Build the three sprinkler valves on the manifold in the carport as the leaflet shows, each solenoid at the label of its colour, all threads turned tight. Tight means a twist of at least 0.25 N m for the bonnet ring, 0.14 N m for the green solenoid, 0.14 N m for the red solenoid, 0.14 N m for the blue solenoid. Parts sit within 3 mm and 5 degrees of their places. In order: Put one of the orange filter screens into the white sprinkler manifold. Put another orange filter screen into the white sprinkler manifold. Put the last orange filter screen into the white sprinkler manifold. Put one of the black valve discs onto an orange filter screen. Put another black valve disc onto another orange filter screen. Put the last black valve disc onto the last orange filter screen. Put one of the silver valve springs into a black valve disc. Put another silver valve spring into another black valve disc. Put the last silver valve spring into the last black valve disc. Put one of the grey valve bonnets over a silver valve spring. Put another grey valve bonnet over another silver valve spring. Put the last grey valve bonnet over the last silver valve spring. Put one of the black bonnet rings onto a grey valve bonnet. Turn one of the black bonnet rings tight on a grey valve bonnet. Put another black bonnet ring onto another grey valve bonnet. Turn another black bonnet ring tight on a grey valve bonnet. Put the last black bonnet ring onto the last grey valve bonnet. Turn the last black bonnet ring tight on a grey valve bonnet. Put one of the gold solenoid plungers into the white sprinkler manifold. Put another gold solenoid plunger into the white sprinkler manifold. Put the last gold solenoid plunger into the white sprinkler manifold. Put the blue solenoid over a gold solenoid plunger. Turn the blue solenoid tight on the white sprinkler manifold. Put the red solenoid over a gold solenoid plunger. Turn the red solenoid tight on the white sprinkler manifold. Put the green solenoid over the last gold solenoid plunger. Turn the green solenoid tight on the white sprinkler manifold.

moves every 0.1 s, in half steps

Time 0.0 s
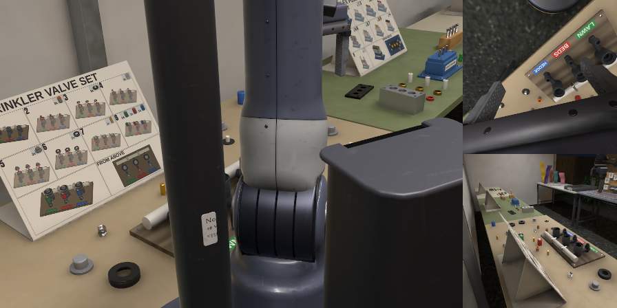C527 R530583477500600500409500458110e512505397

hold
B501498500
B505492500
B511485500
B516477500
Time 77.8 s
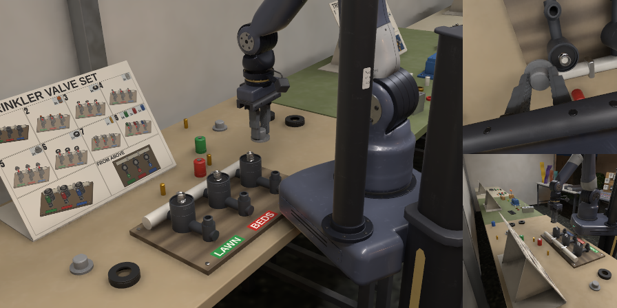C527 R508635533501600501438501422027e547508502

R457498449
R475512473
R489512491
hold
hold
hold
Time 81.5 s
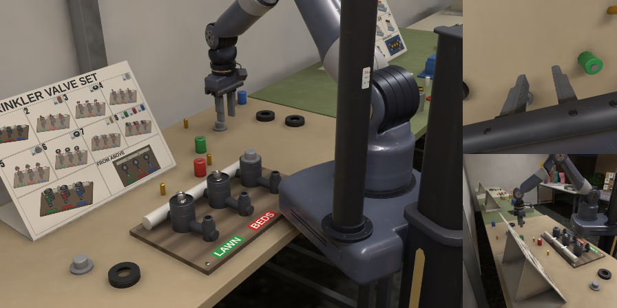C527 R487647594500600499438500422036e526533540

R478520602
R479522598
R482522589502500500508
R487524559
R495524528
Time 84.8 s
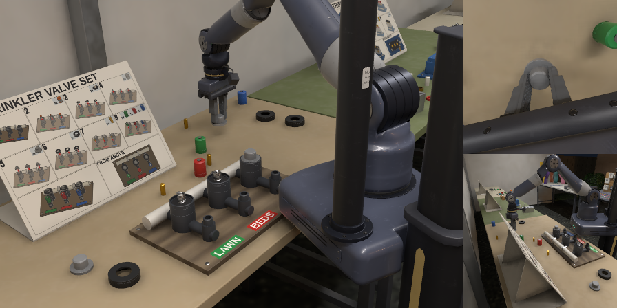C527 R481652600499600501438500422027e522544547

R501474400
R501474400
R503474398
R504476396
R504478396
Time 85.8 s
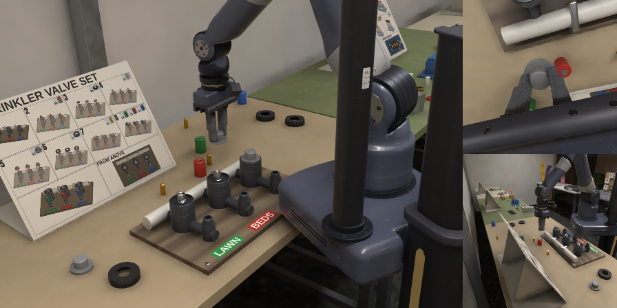C527 R483641544500600501438500422027e527518514

R503480398
R501480398
R501480398
R503480400
R503482402
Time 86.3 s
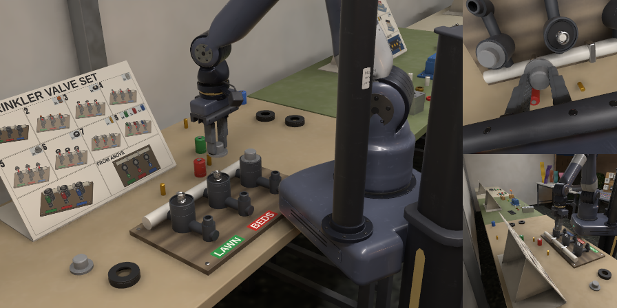C527 R485635516500600501438501422027e534511499

R502486412
R501500438
R502514468
R501512490
R500504498
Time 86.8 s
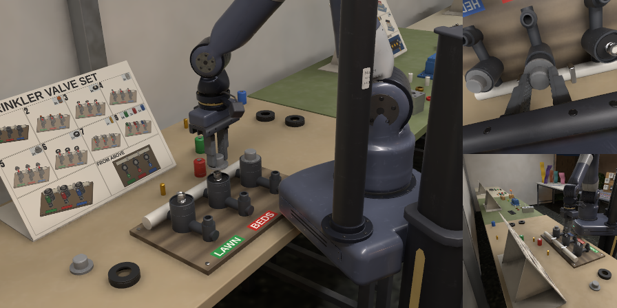C527 R485636505500600500438500422027e535510494

hold
hold
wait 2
R502510502
R502522502
R500528502
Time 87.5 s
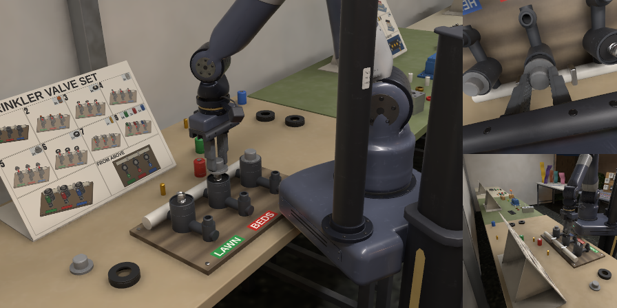C527 R485640505500600500438500422027e532511494

R500528500
R502522500
R502514500
R502506500
hold
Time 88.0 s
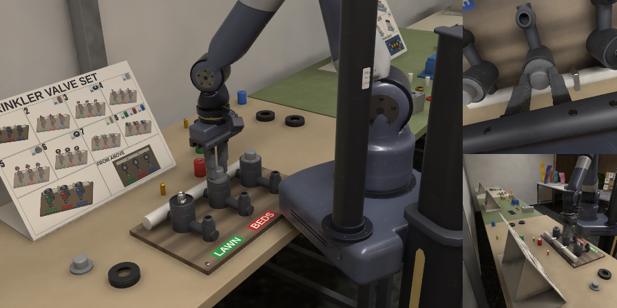C527 R485644505500600500438500422027e527513495

hold
R502502500
R502506500500500500510
R502504500500500500509
hold
hold
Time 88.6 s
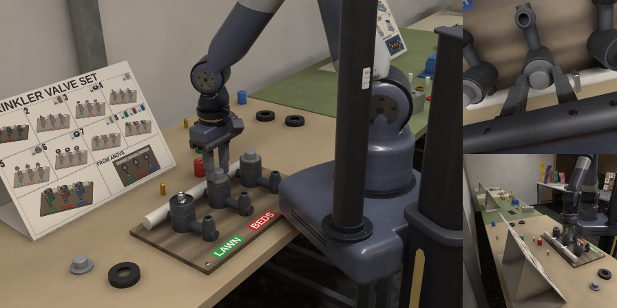C527 R485645505500600500438500422036e527514495

R504496500
R504476500
R498458498
R470456479
R443468455500500500508
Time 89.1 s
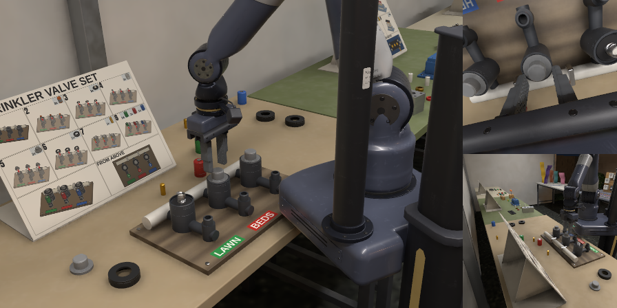C527 R482638503500600500438500422036e531511493

R424486441
R417500436
R413506434
R411508434
R415512436
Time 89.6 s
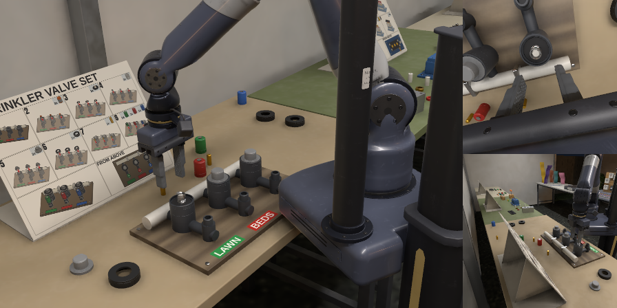C527 R459638485501600501438501422044e518518486

R417516436
R415522436
R416530438
R418534439
R420536439498500502492
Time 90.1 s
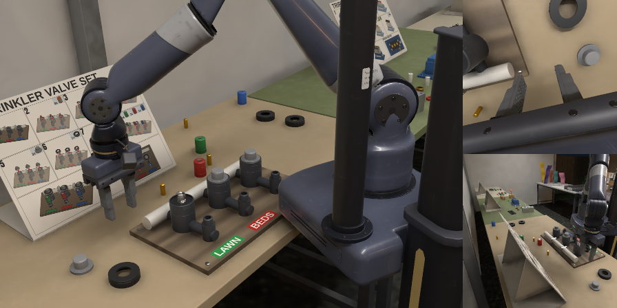C527 R436645468501600501438501422044e500532477

R422538441
R430536446500500502503
R452534464
R476530483
R492516495
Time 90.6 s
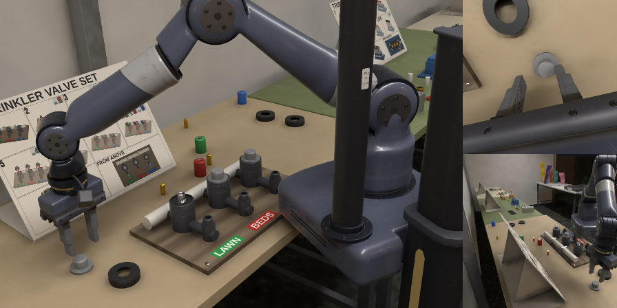C527 R421655455500600501438501422044e489548470

R500504500
hold
hold
hold
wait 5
R496510500
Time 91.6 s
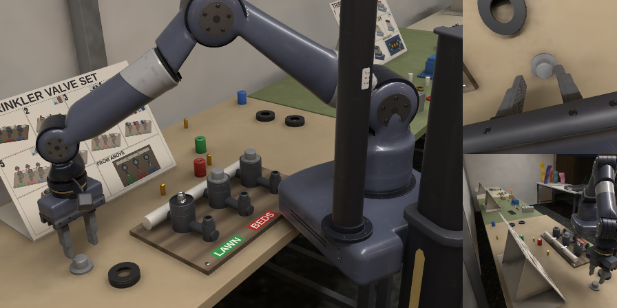C527 R420655455500600500438500422044e489548470

R492522499
R494528499
R498526500
R500522500
R500516500
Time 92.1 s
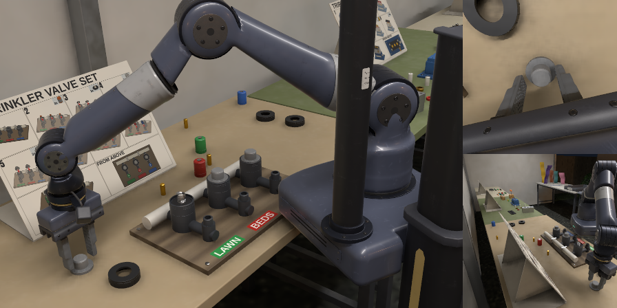C527 R419662455500600500438500422044e486553470

R502508500
R502502500
hold
R502498500500500500475
hold
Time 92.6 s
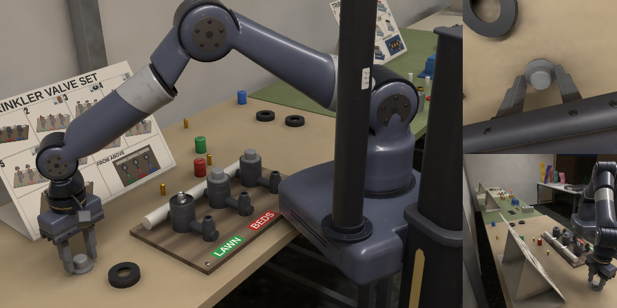C527 R419663455500600500438500422039e485554470

hold
hold
hold
hold
R502496500
R504478502
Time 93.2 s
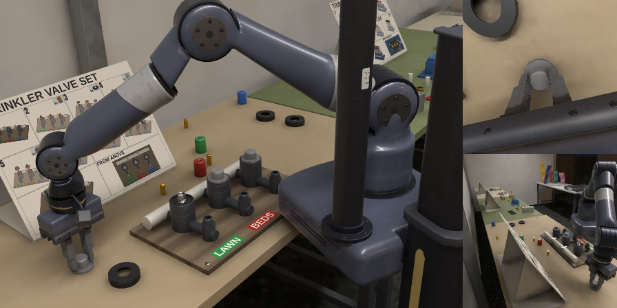C527 R419663455500600500438500422027e485554470

R511458505
R538446520
R564444535
R579444545
R585448548
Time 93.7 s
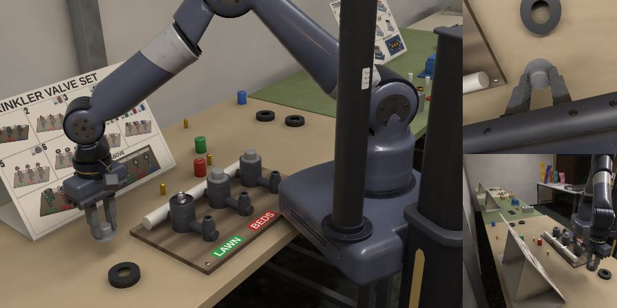C527 R433649463499600500438500422027e496538474

R585452548
R585452548
R587452550
R587456550
R587464548
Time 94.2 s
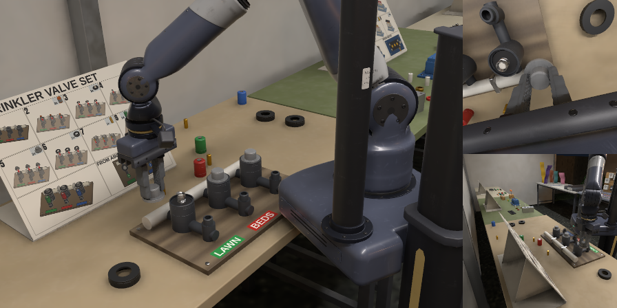C527 R456636477499600500438500422027e515520482

R579476545
R559496533
R532512518
R513512508
hold
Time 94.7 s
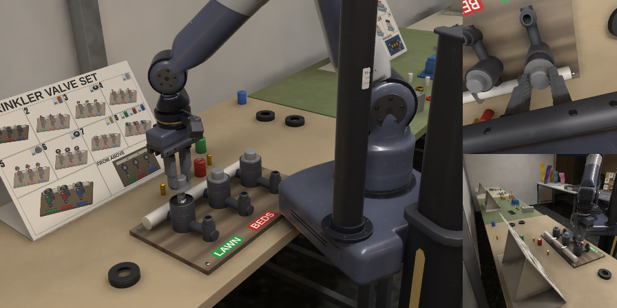C527 R467636483500600500438500422027e523515485

R502500500
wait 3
R502510502
R502522502
R502528500
R502528500
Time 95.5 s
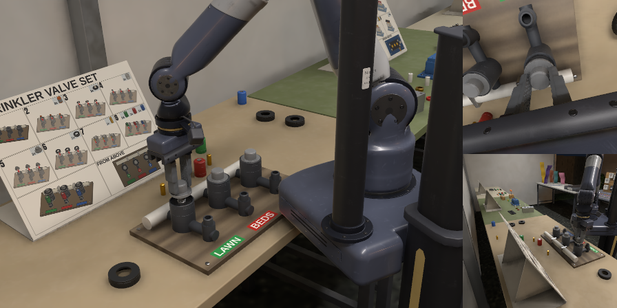C527 R467641483500600500438500422027e520516485

R502522500
R502514500
R502506500
hold
hold
R502500500
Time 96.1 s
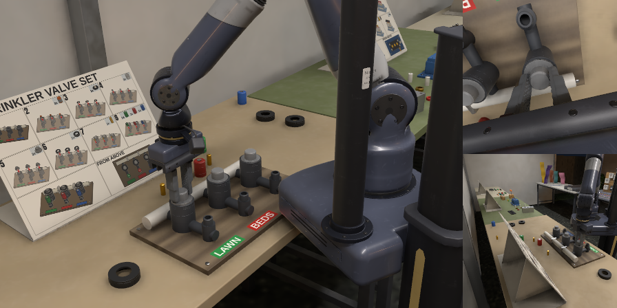C527 R467644483500600500438500422027e518518485

R502504500500500500510
R502504500500500500509
hold
hold
R502496502
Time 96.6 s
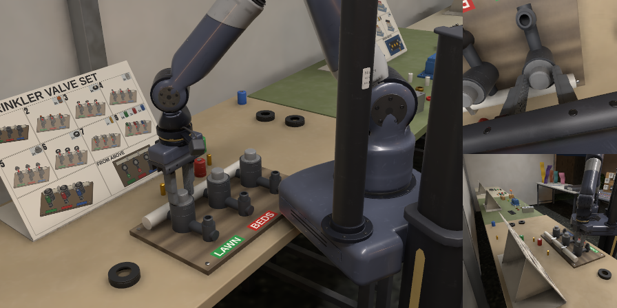C527 R467645483500600500438500422036e517518485

R502480502
R498464496
R487458476
R471464454
R457482437
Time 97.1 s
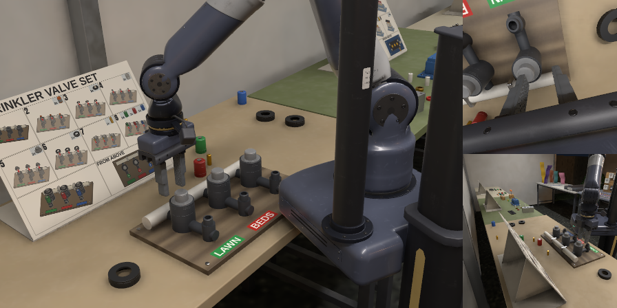C527 R462637476500600500438500422036e521516483

R450504426500500500539
R450524424
R454538428
R453548432498500502500
R455554435498500502480
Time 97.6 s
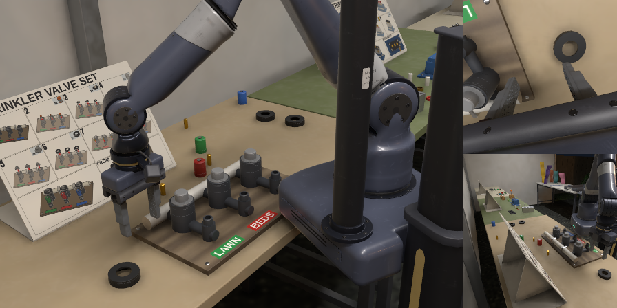C527 R449646456500600500438500422069e508526473

R460554441
R467552450500500500506
R479542468
R492530485498500502500
R498516496
